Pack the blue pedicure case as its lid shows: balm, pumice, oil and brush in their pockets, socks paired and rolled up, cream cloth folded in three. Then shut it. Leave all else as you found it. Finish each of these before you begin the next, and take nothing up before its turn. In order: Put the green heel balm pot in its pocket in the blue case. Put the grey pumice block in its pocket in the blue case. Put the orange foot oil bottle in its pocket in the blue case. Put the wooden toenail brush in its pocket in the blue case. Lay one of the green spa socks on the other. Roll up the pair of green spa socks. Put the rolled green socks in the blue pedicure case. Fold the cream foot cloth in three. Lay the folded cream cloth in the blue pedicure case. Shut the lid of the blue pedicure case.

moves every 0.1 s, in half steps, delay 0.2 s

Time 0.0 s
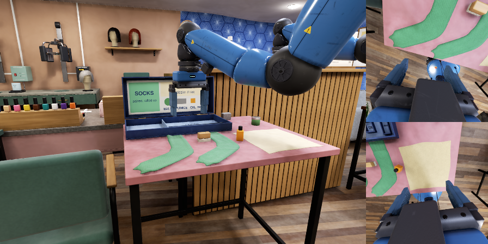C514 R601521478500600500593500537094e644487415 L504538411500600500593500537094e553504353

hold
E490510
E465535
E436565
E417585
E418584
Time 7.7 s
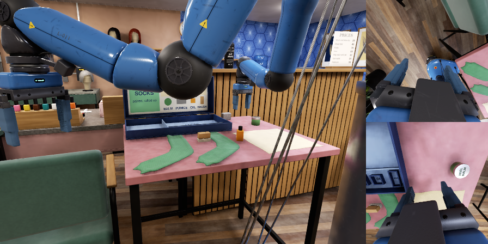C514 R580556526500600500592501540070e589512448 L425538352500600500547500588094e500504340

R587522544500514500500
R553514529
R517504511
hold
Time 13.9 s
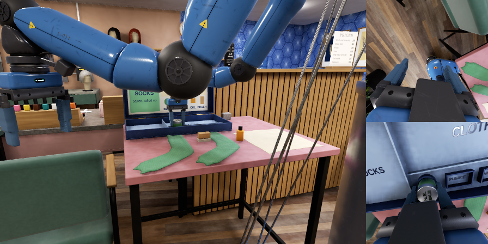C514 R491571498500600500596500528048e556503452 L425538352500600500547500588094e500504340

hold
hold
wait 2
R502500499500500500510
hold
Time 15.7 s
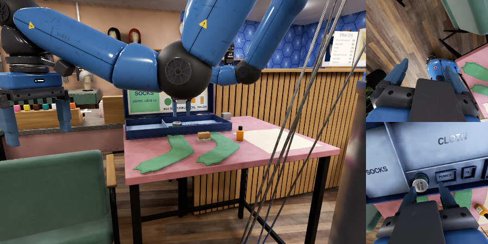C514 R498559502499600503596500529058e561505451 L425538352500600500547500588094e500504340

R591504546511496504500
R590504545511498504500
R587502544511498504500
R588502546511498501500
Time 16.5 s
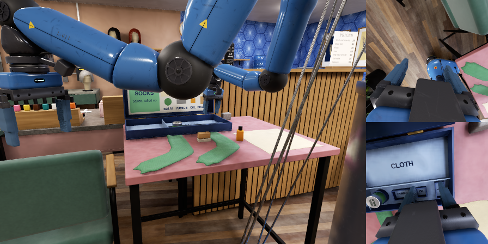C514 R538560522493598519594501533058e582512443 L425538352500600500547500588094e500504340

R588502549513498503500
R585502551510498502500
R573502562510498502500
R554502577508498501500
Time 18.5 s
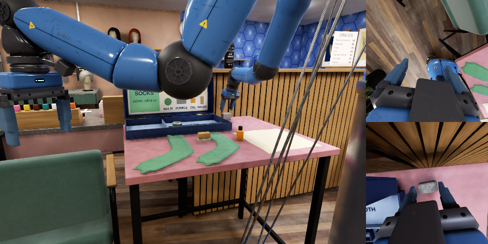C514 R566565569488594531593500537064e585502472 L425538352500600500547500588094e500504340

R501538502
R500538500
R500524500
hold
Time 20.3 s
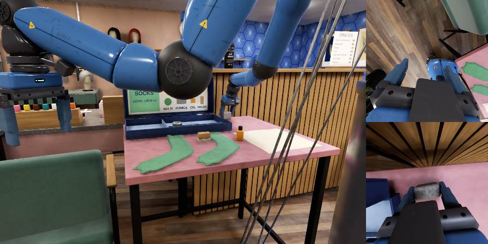C514 R566572569487594531593500538063e585502473 L425538352500600500547500588094e500504340

R508464441
R509490424
R508500413
R501500411
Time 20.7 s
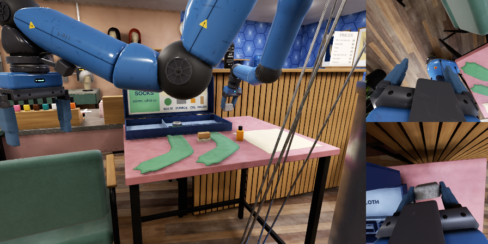C514 R567559562487594532593500538063e586506464 L425538352500600500547500588094e500504340

R484500412500502500500
R463502416
R441502427500502500500
R425500435500504500500
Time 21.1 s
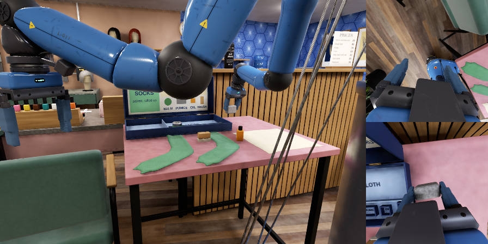C514 R566559543488594532593500537063e588512446 L425538352500600500547500588094e500504340

R416500443498504501500
R411500447498504501500
R411500447498504501500
R414500447500504500500
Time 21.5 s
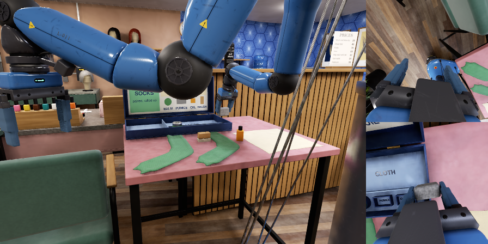C514 R551559528489594532594499534063e588514436 L425538352500600500547500588094e500504340

R414498447501504502500
R411498447500504503500
R411500447498504501500
R416504450500504500500
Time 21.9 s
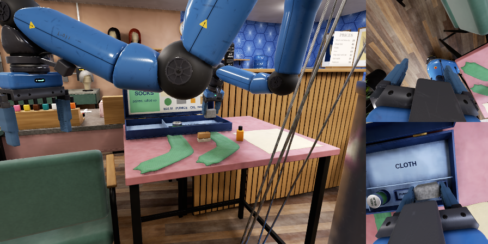C514 R531559516490594533595499531063e587514434 L425538352500600500547500588094e500504340

R439524465498504501500
R468542480498502501500
R486530493
R499510498
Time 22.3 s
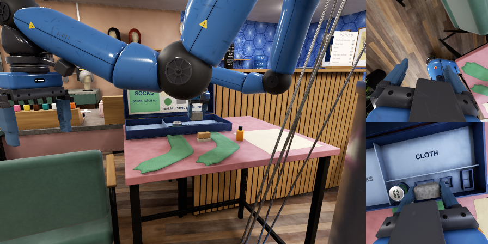C514 R514562506491594533596500528063e581513436 L425538352500600500547500588094e500504340

hold
hold
hold
hold
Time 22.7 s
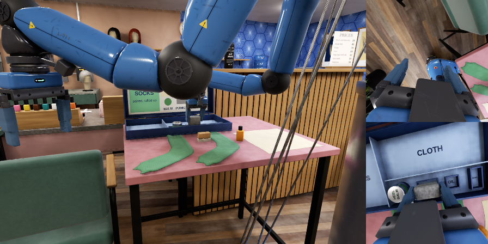C514 R512566505490594533596500528063e581513436 L425538352500600500547500588094e500504340

R500508503
R498516504
R500520503
R500520500
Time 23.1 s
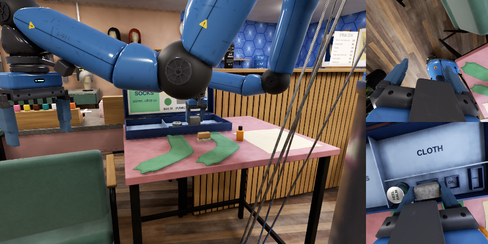C514 R512567505491594533596500528063e581513436 L425538352500600500547500588094e500504340

R502520499
R500518500
hold
R500502500
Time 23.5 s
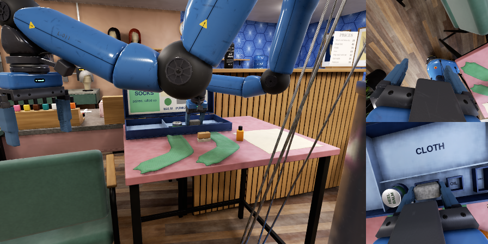C514 R512572505491594533596500528063e581513436 L425538352500600500547500588094e500504340

hold
hold
R500498500500500500510
R500498500500500500506
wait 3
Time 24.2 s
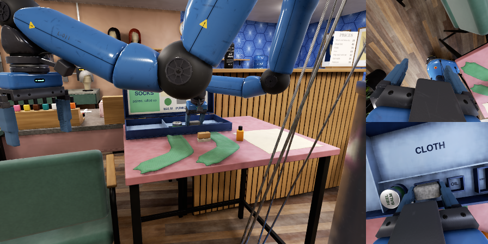C514 R512573505491594533596500528063e580513437 L425538352500600500547500588094e500504340

hold
R500486500
R500458500
R509438492500502500500
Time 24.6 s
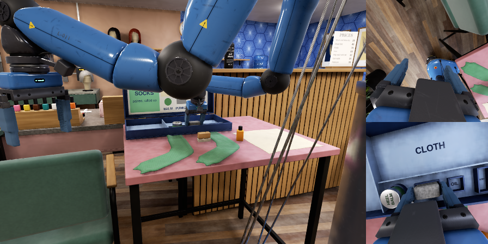C514 R512572505491594533596500528069e580513437 L425538352500600500547500588094e500504340

R524432482500506500500
R545446470500512500500
R566472455500520500500
R581492445499524498500
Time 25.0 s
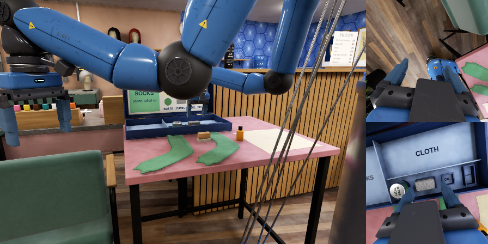C514 R515559503491594533597500525069e583513435 L425538352500600500547500588094e500504340

R586500441499524498500
R583500440500524500500
R583498441500524500500
R585498442500524500500
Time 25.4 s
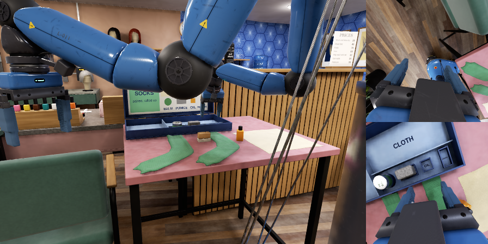C514 R533557490497594534600500507069e596514425 L425538352500600500547500588094e500504340

R583498443500522500500
R582500442499522498500
R583500441499524498500
R565498456502518499500
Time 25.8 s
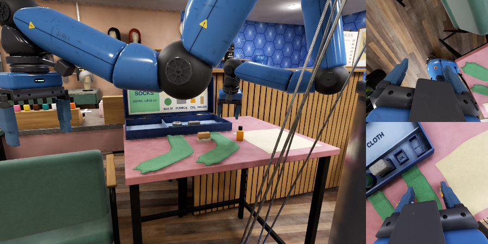C514 R551557478503594534599501490069e613510413 L425538352500600500547500588094e500504340

R530498480502508499500
hold
hold
hold
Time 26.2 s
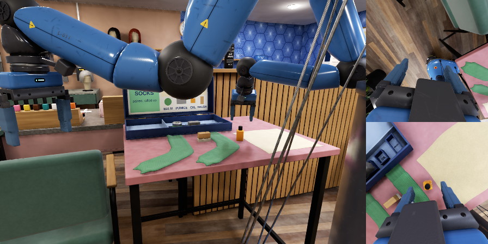C514 R563556470507594534598500479069e625505406 L425538352500600500547500588094e500504340

hold
R501522502498504501481
R503542503498508501500
R501546502
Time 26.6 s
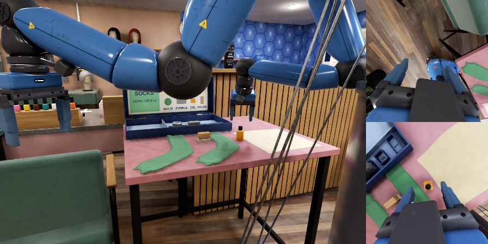C514 R562557470507594534598500479069e624505406 L425538352500600500547500588094e500504340

R498540501
R500538500
R500536500
R502534499
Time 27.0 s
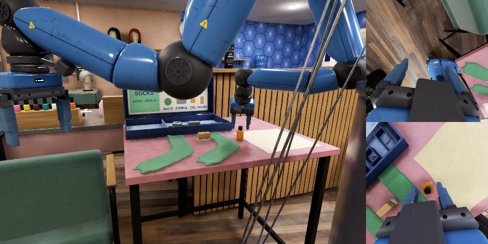C514 R562567471508594533597500476050e623506406 L425538352500600500547500588094e500504340

R500532500
R500520500
R500506500
hold
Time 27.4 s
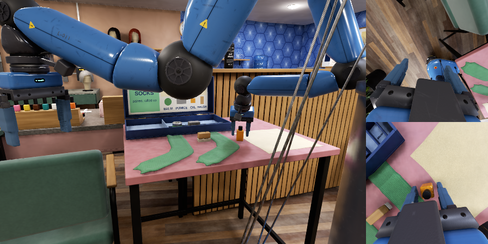C514 R562574470508594533597500476050e623506406 L425538352500600500547500588094e500504340

hold
R500498500500500500472
hold
R500500500
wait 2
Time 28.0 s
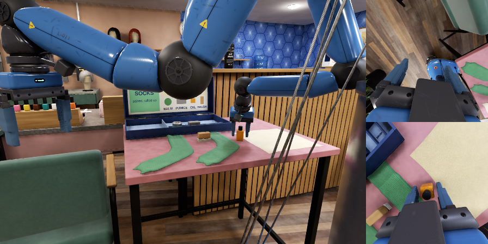C514 R562574470508594533597500476040e623506406 L425538352500600500547500588094e500504340

hold
R500482500
R500452500
R495434507500498500500
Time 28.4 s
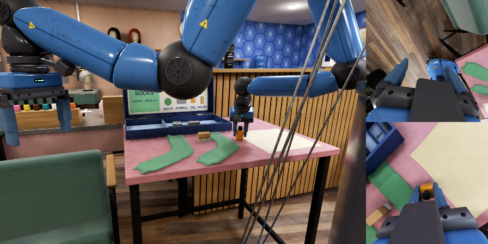C514 R562574470508594533597500476033e623506406 L425538352500600500547500588094e500504340

R487432516502494499500
R471450537502486499500
R451476562500478500500
R439494577500472500500
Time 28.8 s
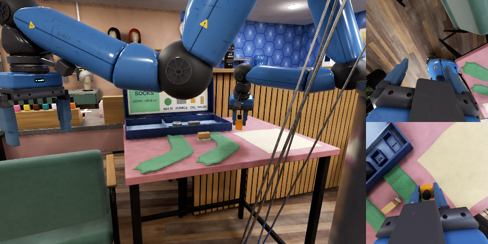C514 R560561473507594534598500479033e622506406 L425538352500600500547500588094e500504340

R436500580500470500500
R436500580500470500500
R438498578500470500500
R439498577501470502500
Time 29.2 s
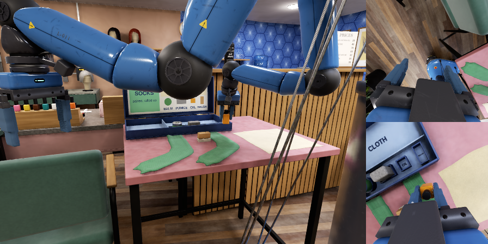C514 R547559490500594534600500500033e607512414 L425538352500600500547500588094e500504340

R439498577501470502500
R451512562500476500500
R470536539500484500500
R486538514
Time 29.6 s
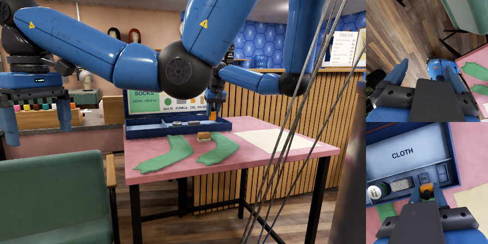C514 R534559507492594533597500523033e593514427 L425538352500600500547500588094e500504340

R497518503
R502502499
hold
hold
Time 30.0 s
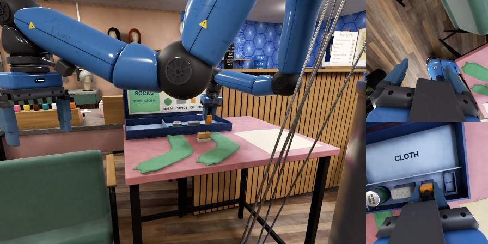C514 R531566510491594533596500527033e589514431 L425538352500600500547500588094e500504340

hold
R500508500
R501518502
R501520502
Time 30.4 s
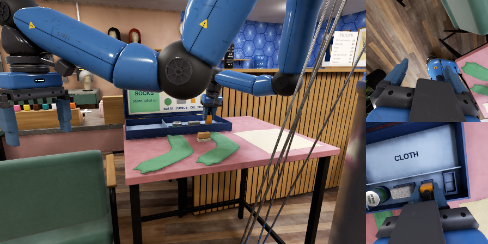C514 R531566510491594533596500527033e589514431 L425538352500600500547500588094e500504340

R500518500
R500520500
R500518500
R500510500
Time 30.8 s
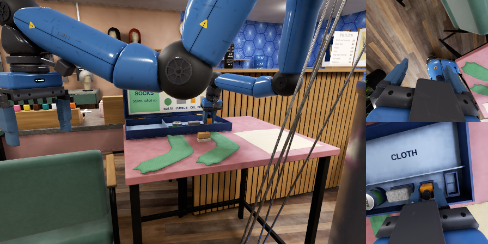C514 R531570510491594533596500527033e589514431 L425538352500600500547500588094e500504340

hold
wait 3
R500500500500498500510
R500500500500498500506
hold
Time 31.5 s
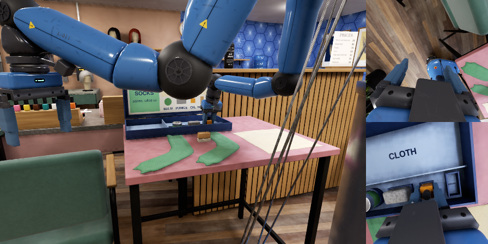C514 R531572510491594533596500527033e589514431 L425538352500600500547500588094e500504340

hold
R500484500
R500454500
R499436493499494498500
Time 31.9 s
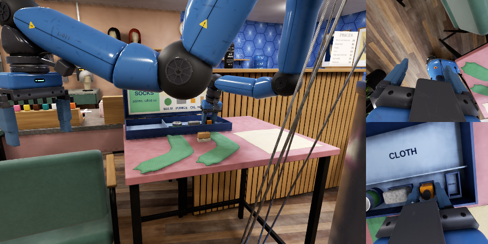C514 R531572511490594532596500528043e589514431 L425538352500600500547500588094e500504340

R496436480499482496500
R491454468496468493500
R490480457494458490500
R489498449494452490500
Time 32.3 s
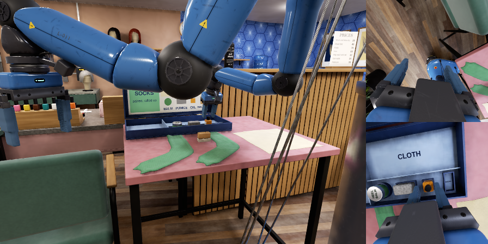C514 R530561509490594532594499534039e589514431 L425538352500600500547500588094e500504340

R487506448494448490500
R487506448493448488500
R489504449493448488500
R489504447493448488500
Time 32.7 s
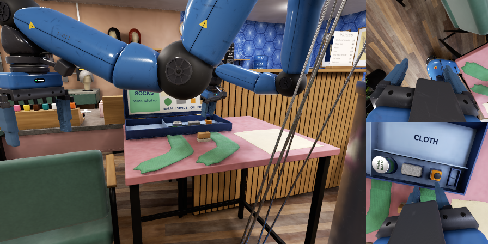C514 R528559498487596523576494565039e591514428 L425538352500600500547500588094e500504340

R489504447493448488500
R490504448493448488500
R490504448491448489500
R490504448491448489500
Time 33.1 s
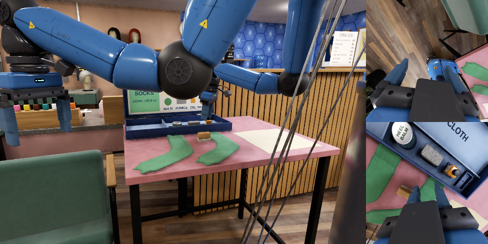C514 R525560486490599513544492590039e592514428 L425538352500600500547500588094e500504340

R490504448494448490500
R490504448494448490500
R492504450493448488500
R493502461495462491500
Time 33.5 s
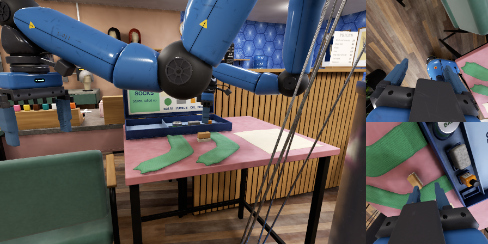C514 R523561475494600505504495600039e592514428 L425538352500600500547500588094e500504340

R497500481497482497500
hold
hold
hold
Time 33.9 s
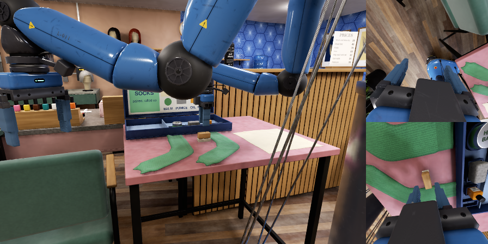C514 R521561467500600501476499597039e591514428 L425538352500600500547500588094e500504340

R500500500
R500512500500500500505
R502532499
R503544497
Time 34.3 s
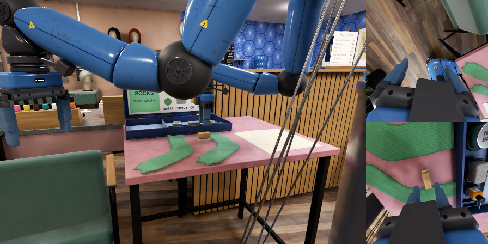C514 R522561467500600500476500597039e591514428 L425538352500600500547500588094e500504340

R503544497
R502540499
R500536500
R500526500
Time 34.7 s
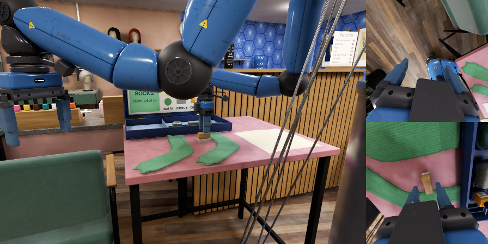C514 R522570466500600500476500597044e592514428 L425538352500600500547500588094e500504340

hold
R500502500
hold
hold
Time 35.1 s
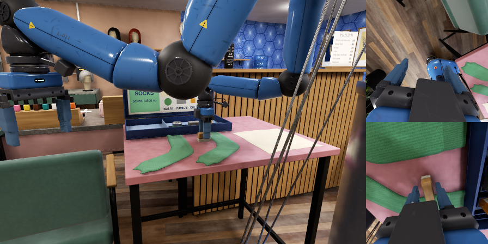C514 R522575466500600500476500597044e592514427 L425538352500600500547500588094e500504340

R500498500500500500472
hold
hold
hold
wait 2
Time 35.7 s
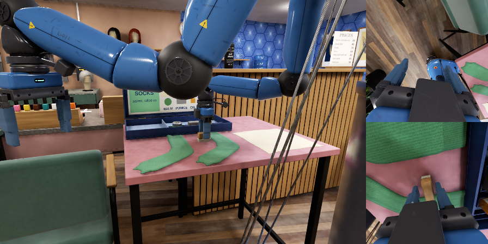C514 R522575466500600500476500597042e592514428 L425538352500600500547500588094e500504340

hold
hold
R500480500
R500448500500500500504
R500426500
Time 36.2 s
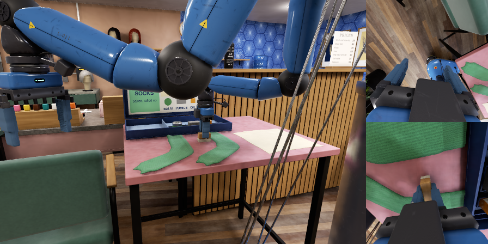C514 R522575466500600500476500597023e592514428 L425538352500600500547500588094e500504340

R500418500
R506428510499508498500
R516446528499524498500
R523466543500540500500
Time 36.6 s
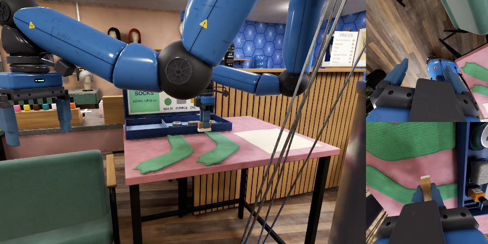C514 R522561466500600501476499597023e591514428 L425538352500600500547500588094e500504340

R529484554500550500500
R533498558500554500500
R532500560502554499500
R530500558502554499500
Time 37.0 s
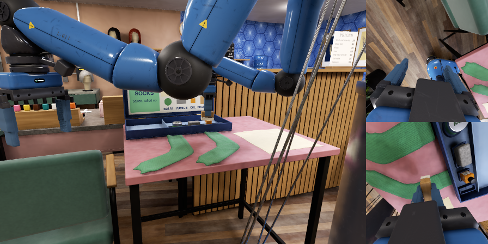C514 R527553475500600500503500600023e589514429 L425538352500600500547500588094e500504340

R532500557500554500500
R533498558500554500500
R532498560502554499500
R530500558502554499500
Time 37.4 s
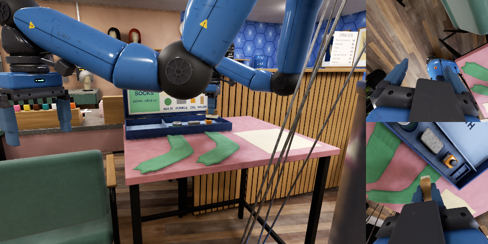C514 R534553488500600500543500590023e587514432 L425538352500600500547500588094e500504340

R532500557500554500500
R533498558500554500500
R532498560502552499500
R528508552502548499500
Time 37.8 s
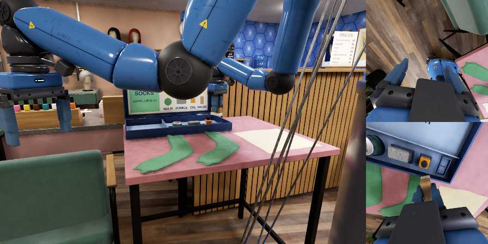C514 R541553501500600500576501565023e585513437 L425538352500600500547500588094e500504340

R523526543500542500500
R516544531500528500500
R509558514
R501550502
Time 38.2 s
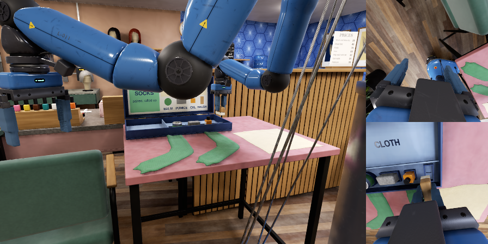C514 R547555513500600499595500533023e584512443 L425538352500600500547500588094e500504340

hold
R500504497
hold
hold
